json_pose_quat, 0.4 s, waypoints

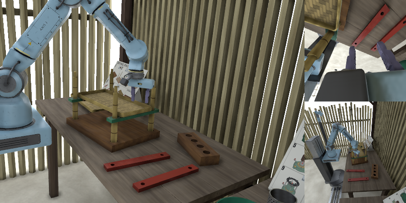R 497 -211 993, 0 0 -100, 67 -74 0, 48. Base. Camera -94 -1151 1308, 56 78 -28, 82 -57 8
{"arm": {"position": [0.497, -0.211, 0.993], "rotation": [0.000, 0.933, 0.359, -0.003], "gripper": 0.048}, "base": [0.000, 0.000, 0.000]}

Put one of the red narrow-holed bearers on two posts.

{"arm": {"position": [0.510, -0.260, 0.866], "rotation": [-0.002, 0.990, 0.144, -0.001]}}
